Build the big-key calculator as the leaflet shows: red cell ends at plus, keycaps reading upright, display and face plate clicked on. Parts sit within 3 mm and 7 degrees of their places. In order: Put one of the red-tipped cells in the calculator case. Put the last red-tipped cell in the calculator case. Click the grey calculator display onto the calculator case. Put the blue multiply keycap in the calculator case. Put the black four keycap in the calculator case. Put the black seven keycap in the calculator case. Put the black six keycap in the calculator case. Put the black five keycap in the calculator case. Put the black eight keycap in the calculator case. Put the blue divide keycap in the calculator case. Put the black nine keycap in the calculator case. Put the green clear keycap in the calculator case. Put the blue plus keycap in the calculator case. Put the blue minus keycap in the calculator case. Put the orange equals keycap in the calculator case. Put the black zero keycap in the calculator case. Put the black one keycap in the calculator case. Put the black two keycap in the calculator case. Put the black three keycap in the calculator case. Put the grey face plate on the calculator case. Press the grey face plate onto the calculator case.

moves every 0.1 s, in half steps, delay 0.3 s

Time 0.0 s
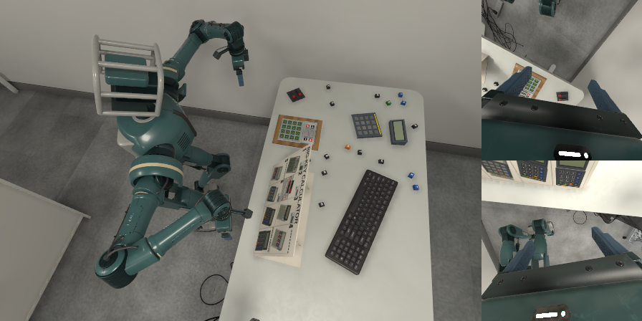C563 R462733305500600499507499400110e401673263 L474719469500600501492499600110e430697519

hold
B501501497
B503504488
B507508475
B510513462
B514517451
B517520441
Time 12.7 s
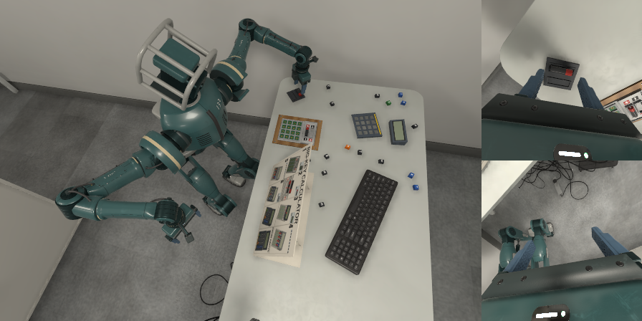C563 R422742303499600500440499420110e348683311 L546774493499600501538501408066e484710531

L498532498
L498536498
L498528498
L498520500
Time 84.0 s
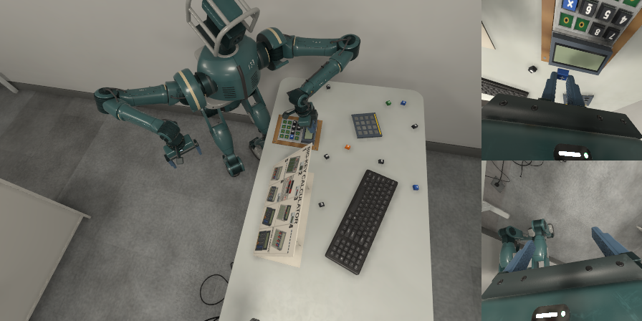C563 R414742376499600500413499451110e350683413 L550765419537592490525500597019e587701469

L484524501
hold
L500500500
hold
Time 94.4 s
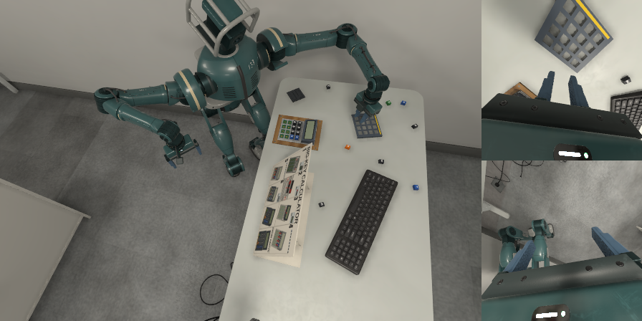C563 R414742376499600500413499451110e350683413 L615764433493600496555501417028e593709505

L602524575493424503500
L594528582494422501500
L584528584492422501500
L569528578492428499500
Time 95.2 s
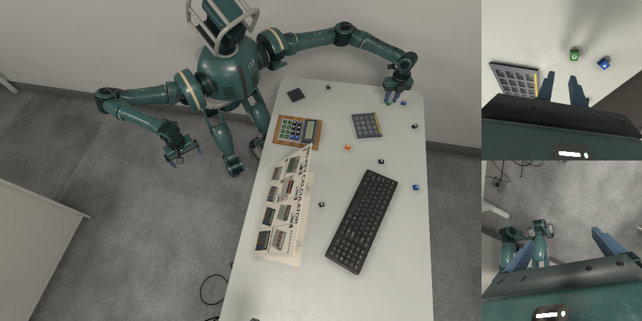C563 R414742376499600500413499451110e350683413 L654774462500598482600501507028e592713514

L500500500
hold
hold
hold
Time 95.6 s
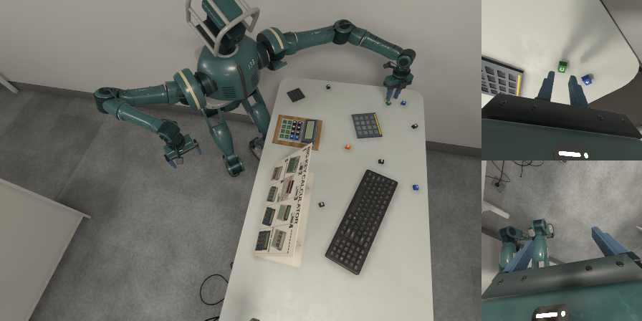C563 R414742376499600500413499451110e350683413 L657775466504598481598500521028e592713515

L500514500500498500500
L498530500
L498534500500498502500
L500526500500498500500
L500518500
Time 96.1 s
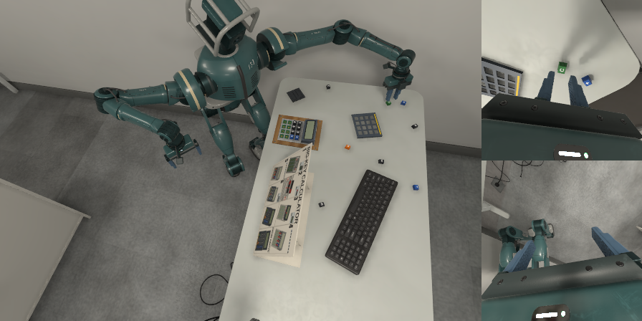C563 R414742376499600500413499451110e350683413 L657778466504598481598500522028e592713515

L500510500500500500484
L500504500
L500502500
hold
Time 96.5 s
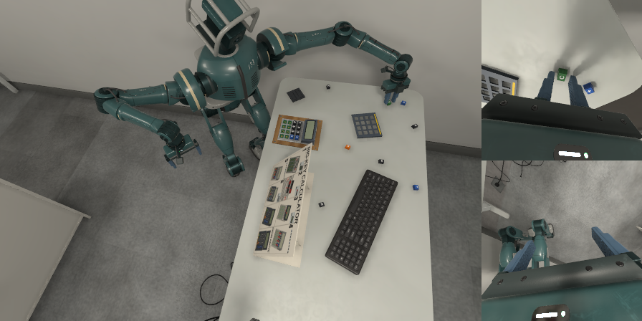C563 R414742376499600500413499451110e350683413 L657782466504598481597501523028e592715514

L500496500
L500480500
L496456497500504500500
L482428487500522500500
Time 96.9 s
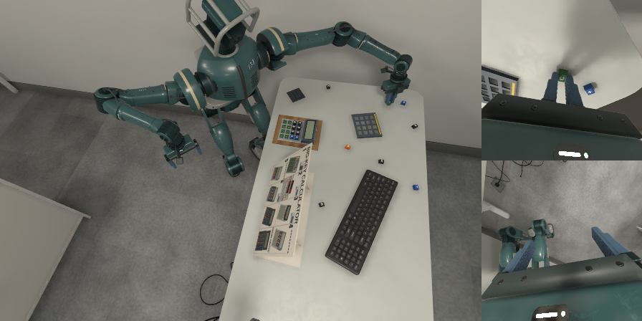C563 R414742376499600500413499451110e350683413 L657782466504598481597501523015e592715514

L464410472500542500500
L440406458500560500500
L421414449500570500500
L407426445500574500500
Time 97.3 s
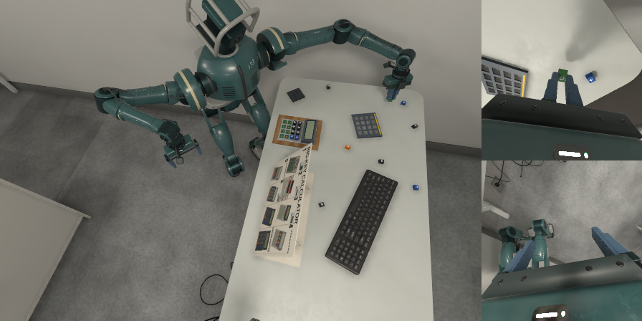C563 R414742376499600500413499451110e350683413 L653769463501598480600501508015e591712517

L397438445500576502500
L389448446502578502500
L385456448502580502500e502486486
L380464451500582502500e502484484
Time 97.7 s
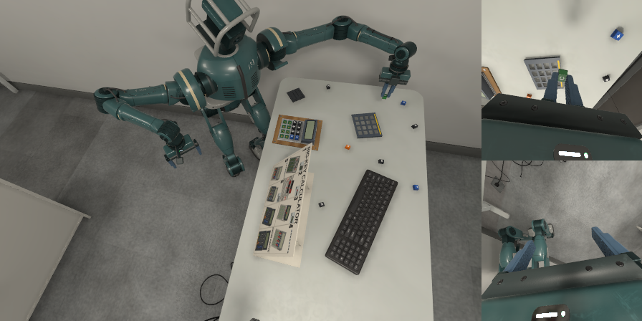C563 R414742376499600500413499451110e350683413 L634753452491598482590500457015e591709518

L377470456500582502500
L372478462500584502500
L372482466500586502500
L371490472502588502500
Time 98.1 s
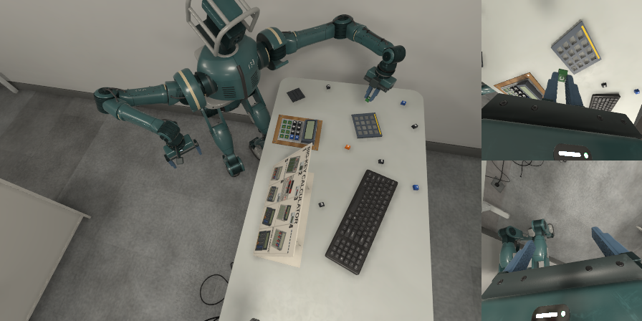C563 R414742376499600500413499451110e350683413 L610745443483598490552500415015e591707516

L370498478502590502500
L367506485502590502500e505488454
L368510491500590502500
L370516500500592502500
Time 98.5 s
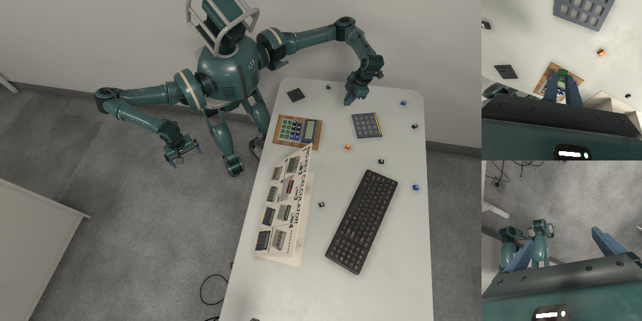C563 R414742376499600500413499451110e350683413 L584742437481598503492501400015e593706508

L373526506499592504500
L378536513502592502500
L384544518502592502500e496504424
L389554525500592502500e492510422
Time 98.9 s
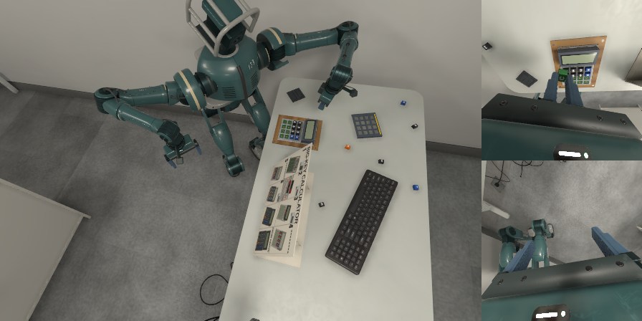C563 R414742376499600500413499451110e350683413 L558745437487598514432501426015e593704497

L398566529500590502500e490516422
L416580531500584502500
L435584528502574502500
L458574520500552502500
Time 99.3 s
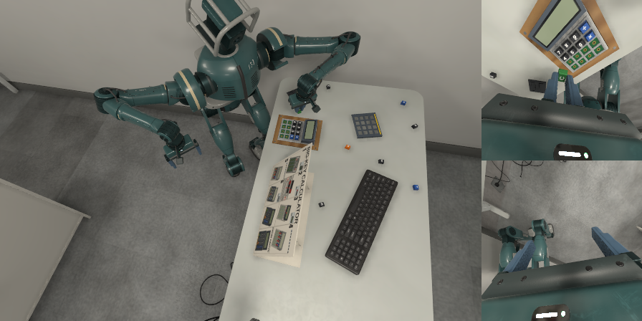C563 R414742376499600500413499451110e350683413 L535756442499598519401502484015e591706481

L480558509500528502500
L493532503500510502500
L500512500
hold
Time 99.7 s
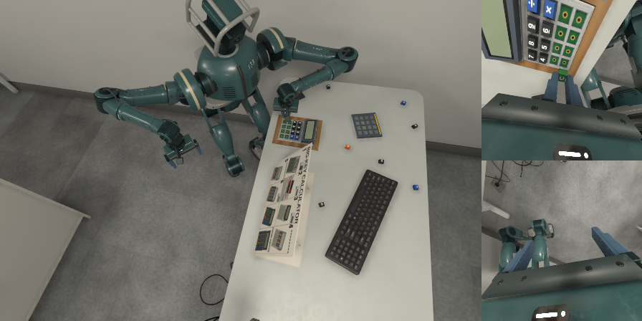C563 R414742376499600500413499451110e350683413 L526772446506598519403501523015e588714471

L500500500500500500500
L500502500
L500514500
L502528500
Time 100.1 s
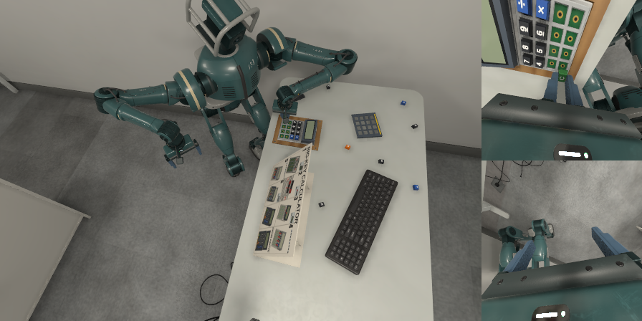C563 R414742376499600500413499451110e350683413 L526773446506598519403501525015e588715471

L502532500
L500528502
L500518502
L500512500500500500506
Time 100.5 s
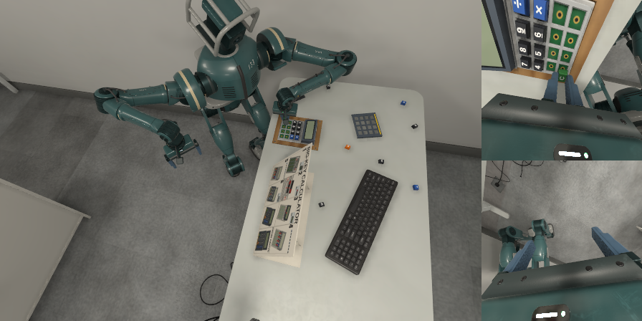C563 R414742376499600500413499451110e350683413 L526778446506598519403501525015e588718471

hold
hold
hold
L500496500
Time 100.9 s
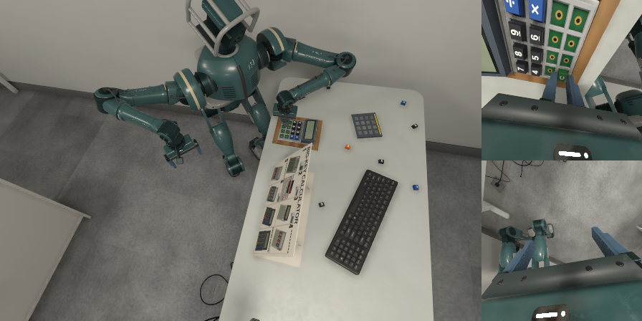C563 R414742376499600500413499451110e350683413 L526781446506598520403501525021e588719471

L500482500
L502462498500496500507
L511434494500478500500
L524412488502456500500e513448530
Re500500500 L546406481504434501500e516446553
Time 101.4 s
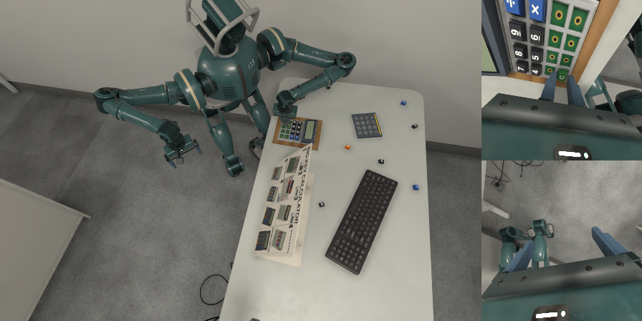C563 R414742376499600500413499451110e350683413 L526778446506598519403501524021e588718471

L565412476504418501500e517454572
L581426472504410501500
L589438473504408501500
L597452477504410501500
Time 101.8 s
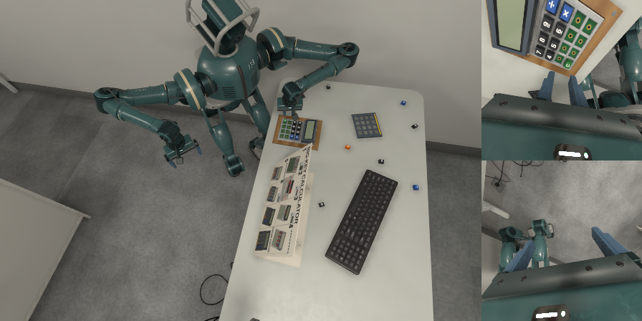C563 R414742376499600500413499451110e350683413 L532761443498598521401500489028e591707481

L600460479504410503500
L606466482504410503500
L607472486504410503500
L611480491502410502500e496496550
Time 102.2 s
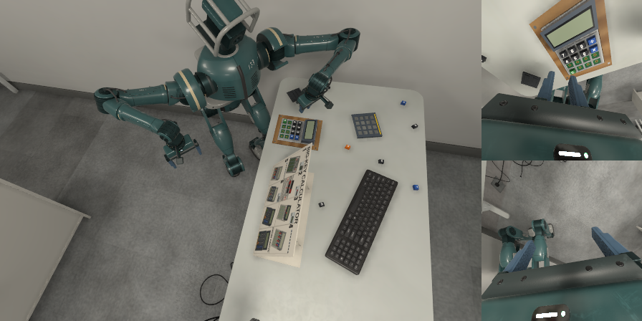C563 R414742376499600500413499451110e350683413 L551748438484597517428500430028e593705496

L614486496502412502500
L616490498500412502500
L617496502500410502500
L620500509500410502500
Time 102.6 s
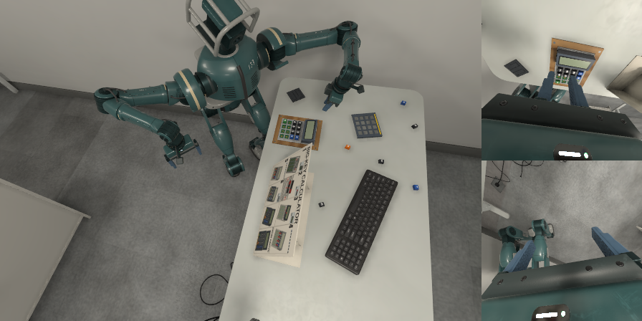C563 R414742376499600500413499451110e350683413 L574743435473596504486501401028e593705507

L621504513498410502500
L623508517498412500500
L624514521498410500500
L626518526498410500500
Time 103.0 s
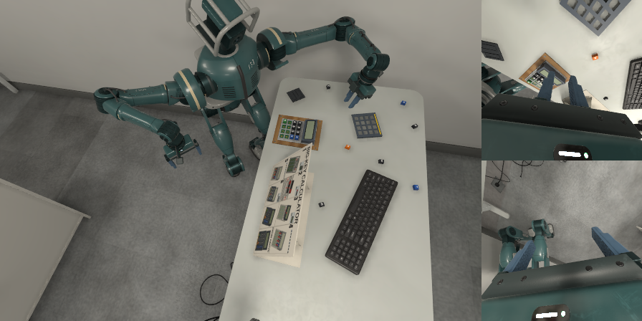C563 R414742376499600500413499451110e350683413 L598742436474595486549501413028e592707514

L627522532496410499500
L624528536496412499500
L623534542496412499500e497500504
L622540547496410497500e500498500
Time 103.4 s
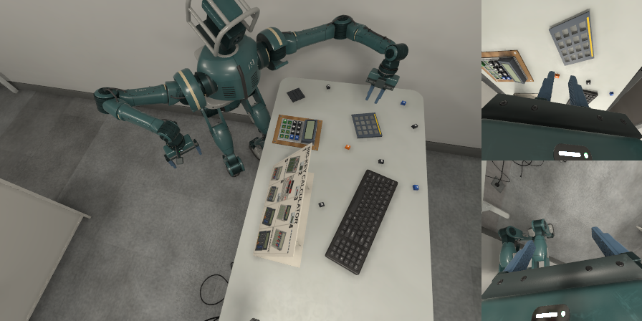C563 R414742376499600500413499451110e350683413 L624745441487595472592501461028e591708518

L618544549496410497500
L611554552497412495500
L605564553499414496500
L591572553499418496500
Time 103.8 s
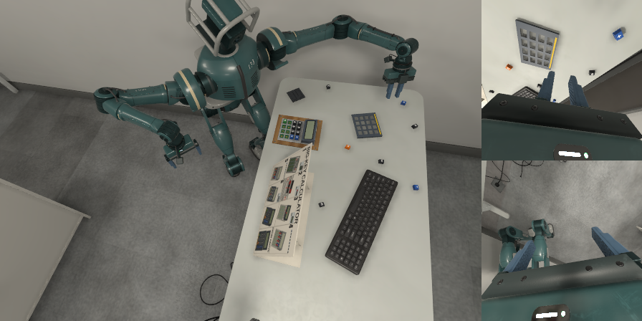C563 R414742376499600500413499451110e350683413 L650752450507594467597501524028e591709518

L572578544499426496500
L546572529499446496500
L522558514500468498500
L508532503500486498500
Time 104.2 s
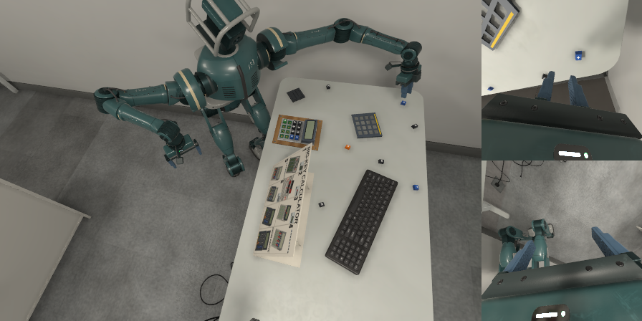C563 R414742376499600500413499451110e350683413 L670765461526593476565501576028e592712512

L502512498
hold
hold
L498516498500502500500
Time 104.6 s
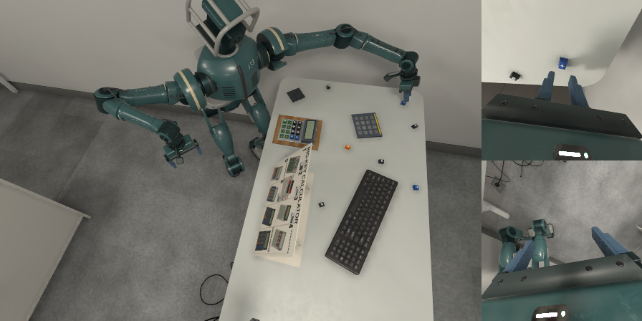C563 R414742376499600500413499451110e350683413 L675775464532593482547500588028e592714510

L498528498
L498532500
L498526500
L498518500
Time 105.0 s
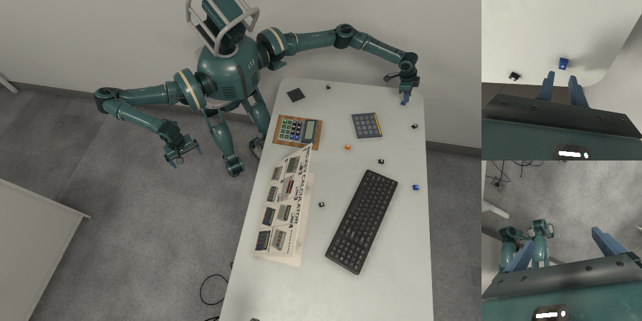C563 R414742376499600500413499451110e350683413 L675777464532593482548500588028e592715510

L500512498500502500484
hold
hold
hold
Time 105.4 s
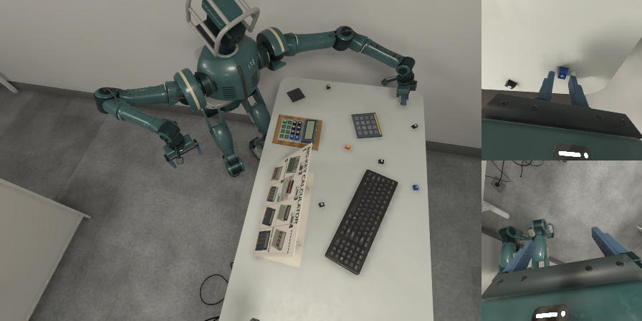C563 R414742376499600500413499451110e350683413 L675782464532593482548500588028e592717509

L500496502
L500478500
L496456497500504500500
L478428482500526502500e499472522
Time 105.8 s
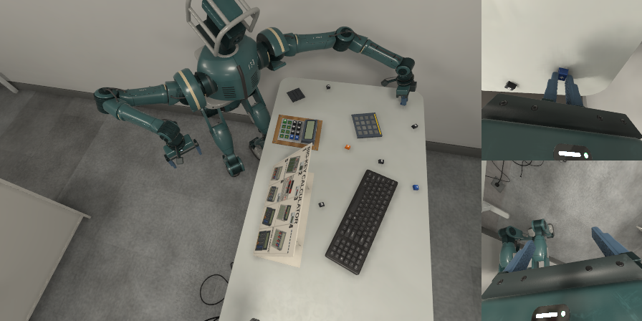C563 R414742376499600500413499451110e350683413 L675782464532593482549500587015e592717509

L459412465500550500500e497470530
L435410449500570500500e493476533
L416420440502578500500e492484527
L403432434500582500500e495486517
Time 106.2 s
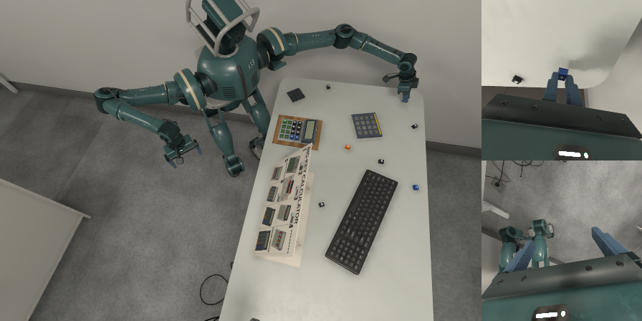C563 R414742376499600500413499451110e350683413 L672771462529593478559501581015e592712513

L393440431500582502500
L387450434500584502500
L383458435500584502500
L380466441500584502500
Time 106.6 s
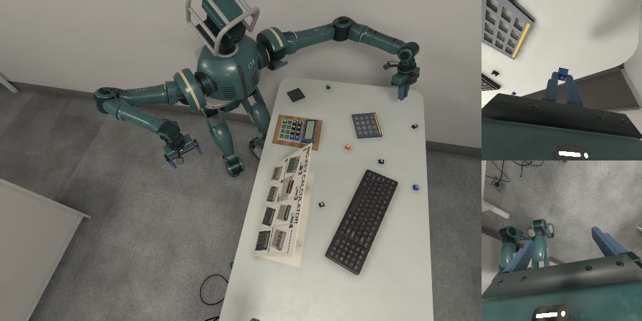C563 R414742376499600500413499451110e350683413 L654755450514593466593500537015e591709518

L375470442500586502500
L373476448500588500500e507492471
L370480449502590500500e505488466
L369484455502588502500e507486459
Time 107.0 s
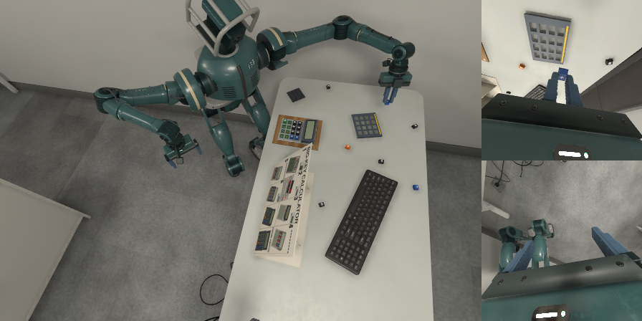C563 R414742376499600500413499451110e350683413 L630747437492593464598500478015e591708516

L369488459500590502500
L369494467500590502500
L369498471500592502500
L370502476502592502500
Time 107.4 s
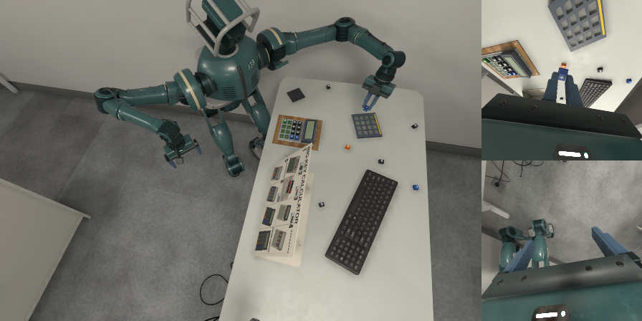C563 R414742376499600500413499451110e350683413 L603743428472593476565500424015e593706508

L374506480500592502500
L377512487500590502500e495494426
L380518491500590500500
L385522496500590500500
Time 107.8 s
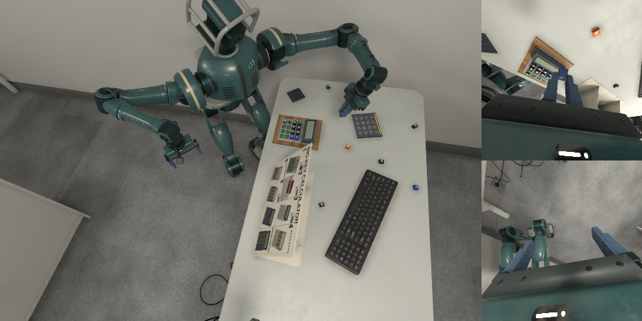C563 R414742376499600500413499451110e350683413 L577742422463593499504500400015e593706494

L389528501500592502500
L394534506500592502500e475504413
L397540508500590500500
L403548511500590500500
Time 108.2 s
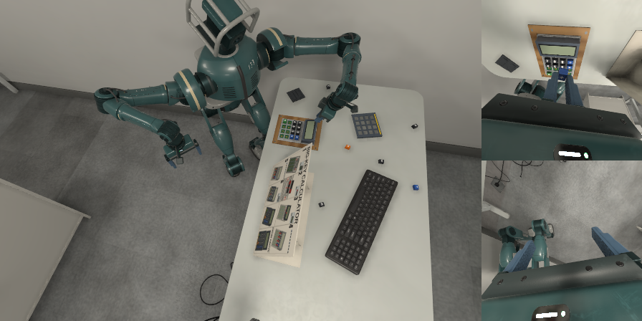C563 R414742376499600500413499451110e350683413 L552746421470593522442501419015e590706477

L411560514500590502500e457522414
L427570517500586502500e457508426
L443576515500578500500e459512437
L464568511498558500500e469518455
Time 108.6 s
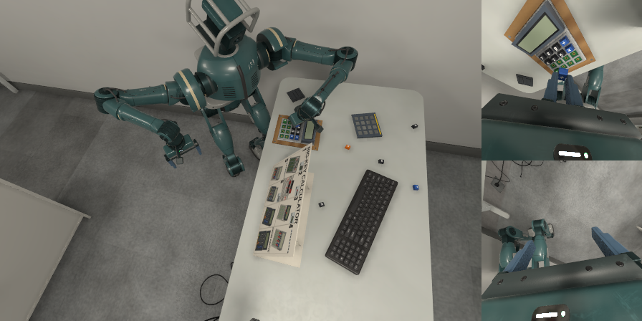C563 R414742376499600500413499451110e350683413 L531755423490593536404501472015e582709458

L481556505498534502500
L495532503500514502500
hold
hold
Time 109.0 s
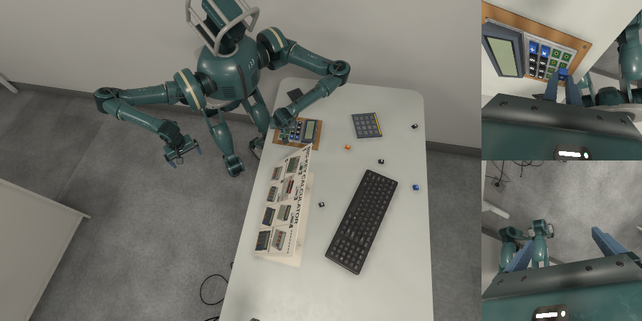C563 R414742376499600500413499451110e350683413 L520770425509593536402501522015e576712449

hold
L500516500
L500530500
L500534500
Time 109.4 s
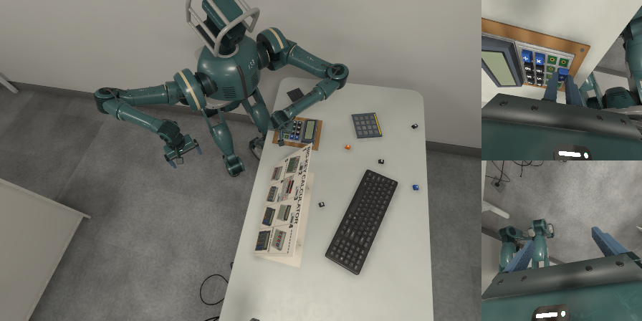C563 R414742376499600500413499451110e350683413 L520773426509593536403500525015e575713449

L500526498
L500518500
L500512500500500500506
hold
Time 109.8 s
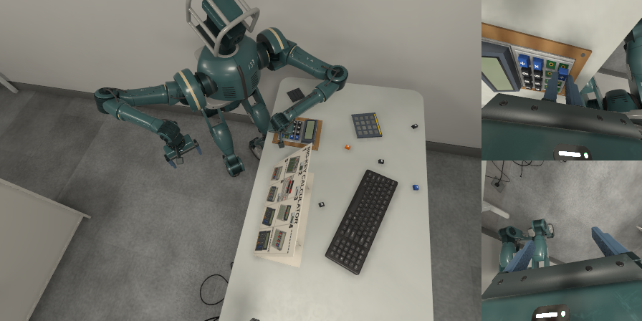C563 R414742376499600500413499451110e350683413 L520778425509593536403500525015e575716449

hold
hold
L500496500
L500482500
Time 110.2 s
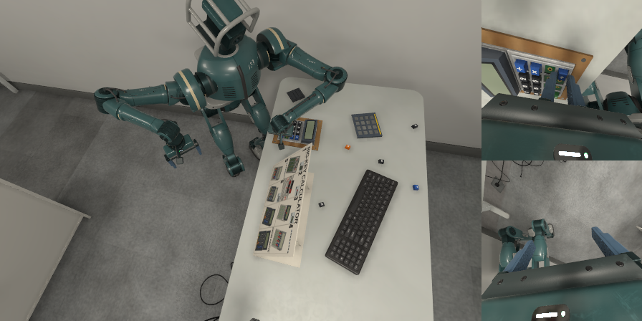C563 R414742376499600500413499451110e350683413 L520780425509593536403500525021e575717448

L506464501498496500511
L529446509496484499500
L555436521494468501500
L584442529492460501500e564462605
